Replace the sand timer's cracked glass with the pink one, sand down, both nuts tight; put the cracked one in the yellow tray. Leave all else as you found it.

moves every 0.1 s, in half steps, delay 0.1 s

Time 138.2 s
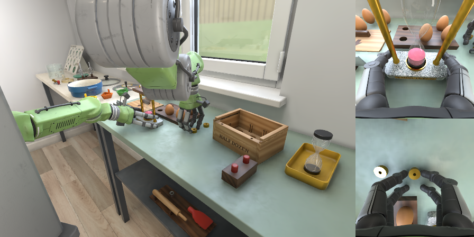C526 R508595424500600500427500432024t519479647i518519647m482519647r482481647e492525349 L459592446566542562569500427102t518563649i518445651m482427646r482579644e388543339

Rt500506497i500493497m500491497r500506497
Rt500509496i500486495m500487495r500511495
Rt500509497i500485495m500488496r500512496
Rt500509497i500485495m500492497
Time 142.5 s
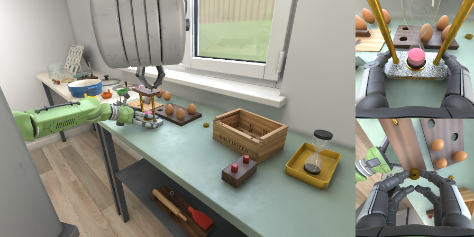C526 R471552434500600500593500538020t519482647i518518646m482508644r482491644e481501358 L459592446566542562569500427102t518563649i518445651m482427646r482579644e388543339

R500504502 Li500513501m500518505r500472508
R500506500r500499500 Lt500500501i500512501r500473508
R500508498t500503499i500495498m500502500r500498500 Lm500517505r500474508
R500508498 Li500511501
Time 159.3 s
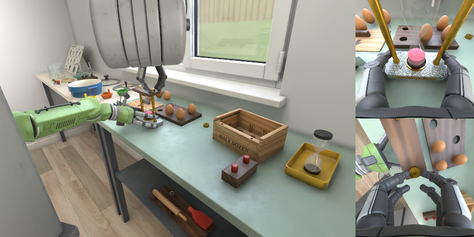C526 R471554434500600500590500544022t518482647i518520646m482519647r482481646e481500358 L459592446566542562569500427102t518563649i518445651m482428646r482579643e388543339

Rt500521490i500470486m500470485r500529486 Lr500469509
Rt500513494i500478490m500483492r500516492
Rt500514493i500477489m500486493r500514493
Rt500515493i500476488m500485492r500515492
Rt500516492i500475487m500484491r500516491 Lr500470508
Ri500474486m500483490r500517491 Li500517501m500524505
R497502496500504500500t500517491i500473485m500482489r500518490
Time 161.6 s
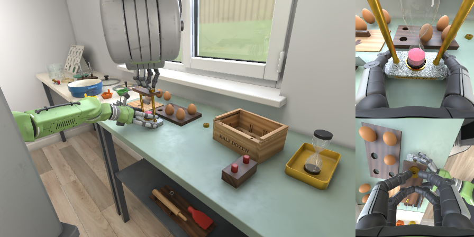C526 R466554441501600500435501424010t519488644i518513644m482505641r482495641e478512368 L459592446566542562569500427102t518563649i518445651m482427646r482579644e388543339

R515506505500620502500 Lt500496500
R516506501500620502500 Lm500524505
R518506497500620500500e509512503 Lt500496501r500471508
R519506495500620500500i500469482m500478486e509506496 Lt500497501i500517501m500522505r500472508
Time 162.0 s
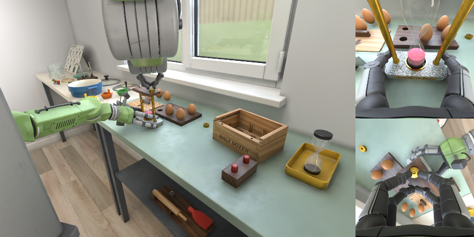C526 R469554443500600500400500500010t519488644i518513644m482505641r482495641e479515370 L459592446566542562569500427102t518563649i518445651m482427646r482579644e388543339

R518506489502620500500e508504490 Lt500498501i500515501m500521505r500474508
R516506487502618500500e507504484 Li500514501e500498502
R513506483500620500500e505504485 Li500515501
R511506480500620500500e505504481 Li500516501m500522505r500473508e500502500
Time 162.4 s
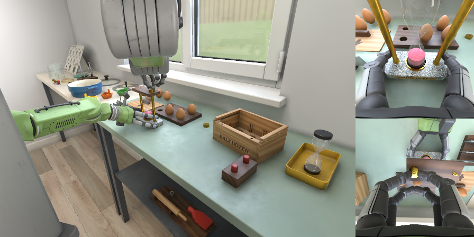C526 R473554442500600500434500575010t518488644i518513644m482505641r482495641e481515369 L458592446566542562569500427103t518563649i518445651m482427646r482579644e388543339

R506506479502620500500e505504481 Lt500496501i500517501m500523506r500472508
R502506479502616500500e503508481
R499506482500600500500e500512488 Lm500524506
R497506484500580500500m500478487e499514494 Li500518501r500471508
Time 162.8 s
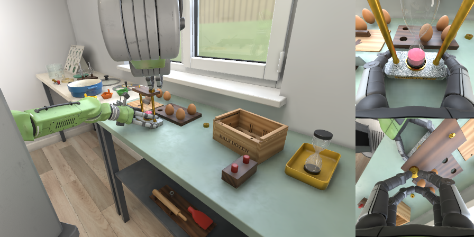C526 R474554438500600500513500599010t518488644i518513644m482505641r482495641e482516365 L458592446566542562569500427102t518563649i518445651m482427646r482579644e388542339

R498506490500546498500t500513493i500478489m500487493r500513493e499510494 Lt500496501i500519501m500525506r500470508
R499506494500518498500t500499500i500496498m500505502r500496502
Rt500489502i500509502m500518505r500483505
Rt500487503i500512503m500519505r500482505 Lt500495501m500526506
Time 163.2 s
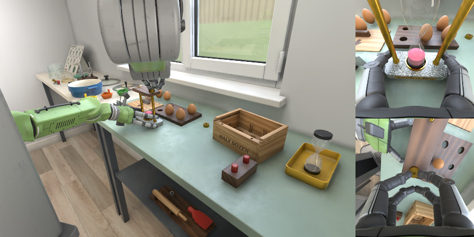C526 R473554437500600501548499587010t518488644i518513644m482506642r482494642e482517364 L458592446566542562569500427102t518563649i518445651m482427646r482579644e388543339

Rt500485503i500514503 Li500520501
Rt500484504i500507501
R501506494t500484504i500501500
Rt500485504
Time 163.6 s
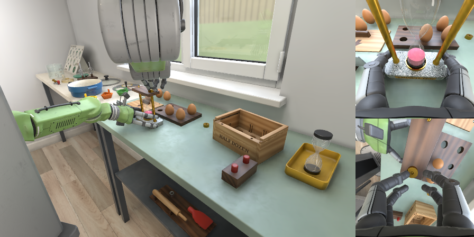C526 R473554437500600501549499587028t518482644i518526647m482524647r482477647e482517364 L459591446566542562569500427102t519563649i518445651m482427646r482579644e388543339

R502498498t500500501 Li500519501
R500494498t500506499
R500490498
R500488498500496500500t500504499
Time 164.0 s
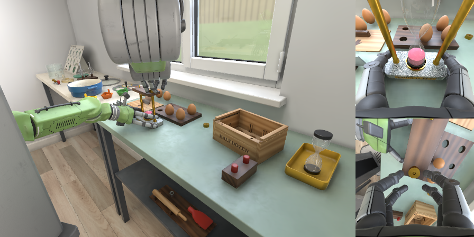C526 R474555436500600500549500587037t518472648i518525647m482524647r482476647e482517364 L459592446566542562569500427102t519563649i518445651m482427646r482579644e388543339

R502488502500472500500
R503488506500442500500e501474504 Le500502502
R504490511500412500500e501470508
R502496514500394500500e502470510 Le500498502
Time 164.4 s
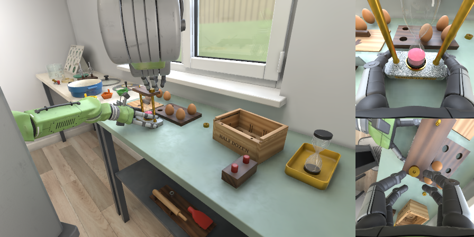C526 R474553437500600500530500595033t518475647i518525647m482524647r482476647e482514364 L459592446566542562569500427102t519563649i518445651m482427646r482579644e388543339

R499498516500386500500
R494500513500384500500
R490498512500382500500
R486500511500382500500
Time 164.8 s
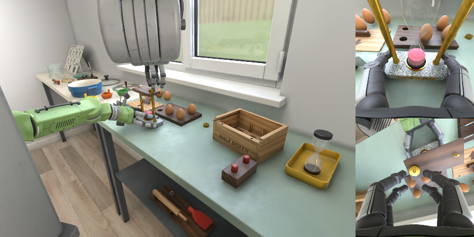C526 R474552441500600500452500587033t518475647i518525647m482524647r482476647e482508366 L459592446566542562569500427102t519563649i518445651m482427646r482579644e388543339

R483500509500382500500
R483500505500382500500
R482498499500382500500e494476499 Le500502502
R483500495500382500500e495478495
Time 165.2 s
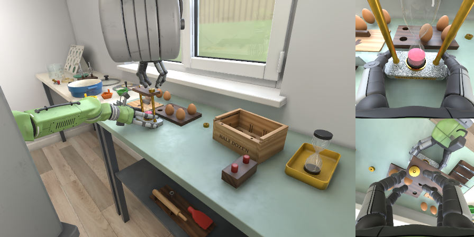C526 R470553443500600500402500520033t518475647i518525647m482524647r482476647e480504368 L459592446566542562569500427102t519563649i518445651m482427646r482579644e388543339

R482500491500382500500e495482493 Le500498502
R484500489500384500500e496488491
R487500486500384500500
R489498484500382502500
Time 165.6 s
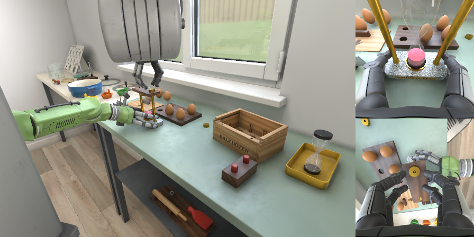C526 R467553442501600500421500439033t518475647i518525647m482524647r482476647e479500367 L459592446566542562569500427102t519563649i518445651m482427646r482579644e388543339

R492500479500382500500
R496500478500382500500
R500502480500382500500
R505506481500386500500e503506485
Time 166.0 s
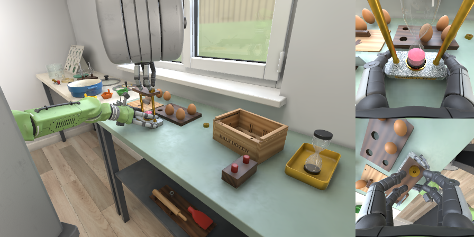C526 R465553439500600500495500400033t518475647i518525647m482524647r482476647e479498363 L459592446566542562569500427102t519563649i518445651m482427646r482579644e388542339

R507508482500402500500e504516489
R506508487500424500500e503514491 Lr500471508
R505502493500456500500e502504498
Rt500503500i500497500m500497500r500503500
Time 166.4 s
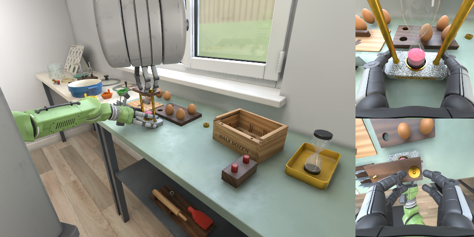C526 R466554436500600500561500421033t518475647i518525647m482524647r482476647e479499360 L459592446566542562569500427102t519563649i518445651m482427646r482579644e388543339

Rt500505500i500495500m500495500r500505500
Rt500505500i500495500m500495500r500505500
Rt500505500i500495500m500495500r500505500
Rt500505500i500495500m500495500r500505500
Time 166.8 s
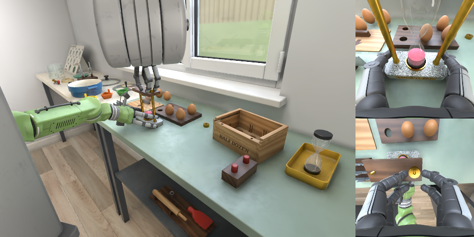C526 R466555435500600500567500426025t518480647i518521647m482520647r482480647e480500360 L459592446566542562569500427102t519563649i518445651m482427646r482579644e388543339

Rt500505500i500495500m500495500r500505500
Rt500499500i500499500m500495500r500505500
Rm500495500r500505500
Rt500507497i500491496m500493497r500507497
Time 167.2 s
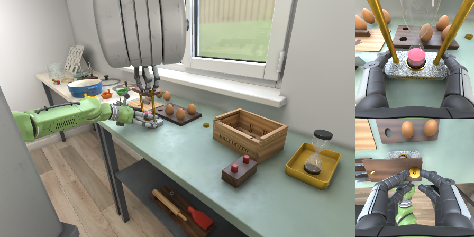C526 R466554436500600500567500425020t518482647i518518647m482515647r482485647e480499360 L459592446566542562569500427102t519563649i518445651m482427646r482579644e388543339

Rt500510497i500489496m500493496r500507496
R500500498i500490497m500495497r500505497
Rt500507498
Rm500499500r500501500
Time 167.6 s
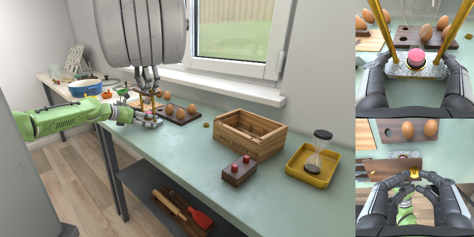C526 R466554436500600500567500425014t518485646i518516646m482508644r482493643e480499360 L459592446566542562569500427102t519563649i518445651m482427646r482579644e388543339

Rt500504499i500491498m500497500r500502500 Lt500496501
Rt500504499i500491497m500496499r500504499
R500504498500504500500t500505498i500489496m500495498r500505498
R498506500500528500500i500488495m500494497r500506497 Li500520501m500527506
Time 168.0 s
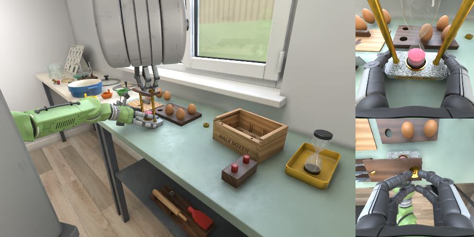C526 R466554435500600501566500425009t518489645i518513646m482507644r482493644e480499360 L458592446566542562569500427102t519563649i518445651m482427646r482579644e388543339

R495508505500556500500t500507498i500487495m500493497r500507497 Lr500470508
R494508511498584500500t500508497i500486494m500492496r500508496
R496508513498604502500i500484494m500491496r500509496
R499508516500614502500t500509496i500483492m500490495r500510495 Lt500495501
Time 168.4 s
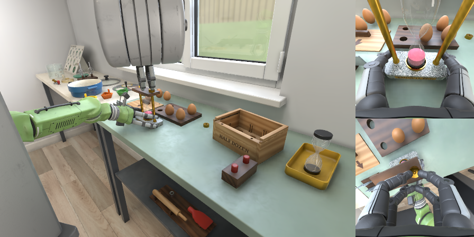C526 R465554437501600500526500403009t518489645i518514646m482506643r482494643e479501362 L458592446566542562569500427102t519563649i518445651m482427646r482579644e388543339

R503508516500614502500t500510496i500481492m500489495r500511495
R507508515500616502500t500510495i500480491m500488494r500512494
R511508514500616502500t500511494i500479490m500487493r500513493 Lm500528506
R514508512500616502500t500512494i500478489m500486492r500514492
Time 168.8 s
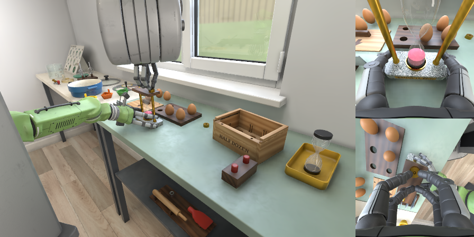C526 R466554441500600500446501416009t518489645i518514646m482506643r482494643e478505366 L458592446566542562569500427102t519563649i518445651m482427646r482579644e388543339

R518508509500616500500t500513494i500477489m500485492r500515492
R519508507500616500500t500514493i500476488m500484491r500516491
R521510502502616500500t501515493i500474488m500483491r500517491e509518503 Lm500527506
R522512498502614500500t501516492i500473487m500481490r500518490
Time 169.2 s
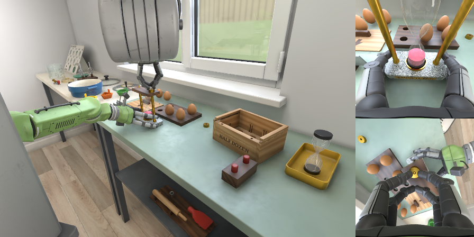C526 R468554443500600500401500484009t518489645i518514645m482505643r482495643e479508369 L458592446566542562569500428102t519563649i518445651m482427646r482579644e388543339

R523512494502614500500t500517492i500472486m500480489r500519489
R523512490500616500500t500518491i500471485m500480488r500521488
R520512486500614500500i500470484m500479487r500522487
R516512485500598500500t500519490i500469483m500478487 Lr500471508
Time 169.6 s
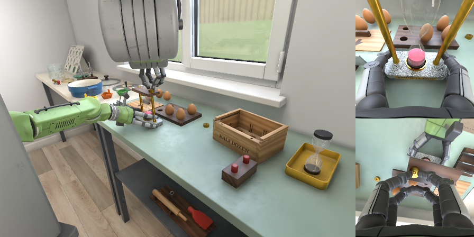C526 R472554442500600500421500561009t518489645i518513645m482505643r482495643e481511369 L458592446566542562569500427102t519563649i518445651m482427646r482579644e388543339

R512512486500576498500t500520489i500468482m500477486r500523486
R508512490500546498500t501521489i500467481m500476485r500524485
Rt501522488i500466480m500475484r500525484
Rt501523487i500465479m500474483r500526483
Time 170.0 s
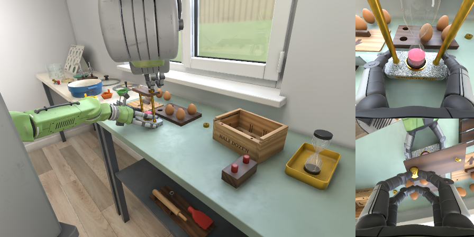C526 R473554441499600500456500590009t517489645i518513645m482505643r482495643e481514368 L458592446566542562569500427102t519563649i518445651m482427646r482579644e388543339

Ri500464478m500473482r500527482 Lt500496500
Rt501524486i500463477m500472481r500528481
Rt501525485i500462476m500471480r500529480
R505512495500504498500t501526485i500462475m500470479r500530479 Lt500497501i500519501m500526506r500472508
R505512495500516498500t501527484i500461474m500469478r500531478 Lt500498501i500517501m500523506r500474508
R505512493500528498500i500460473m500468477 Lt500499500i500515501m500522505r500475507
R503512491500534498500 Lt500498500i500516501m500523505
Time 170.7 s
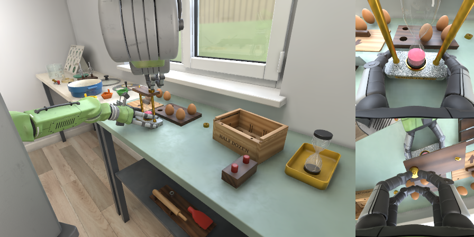C526 R473554440499600500459500591009t517488645i518513645m482505643r482495643e482515367 L458592446566542562568500427102t519563649i518445651m482427646r482579644e388543339

R503512493500534498500 Lt500497501i500518501m500525506r500473508
R501512494500524498500 Lt500496501
hold
Lt500495501i500520501m500527506r500470508
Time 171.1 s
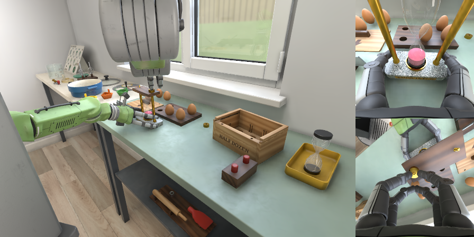C526 R473554439499600500478500597009t517488645i518513645m482505643r482495643e482516367 L458592446566542562568500427102t518563649i518445651m482427646r482579643e388543339

Li500521501m500528506
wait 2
Rt502525486i500464477m500472481r500528481 Lt500495501
R500510498t501510494i500481490m500490493r500510493
R499508496t501493500i500504499m500512502r500487502
R499504496t501486502i500513502m500521504r500479504
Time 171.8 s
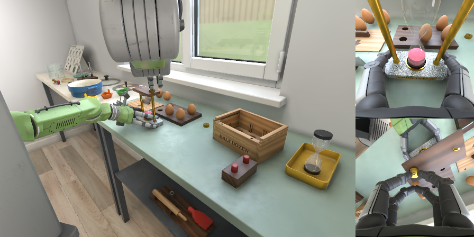C526 R473554440499600500478500598009t517488645i518513645m482505643r482495643e482516367 L459592446566542562568500427102t518563649i518445651m482428646r482579643e388543339

R499498496t501485502i500516502 Li500520501
R499492496t502484503e499488496 Le500500500
R499482496t501495501i500505501e500482500
R499478496t501501500i500501500e500480498 Le500500502
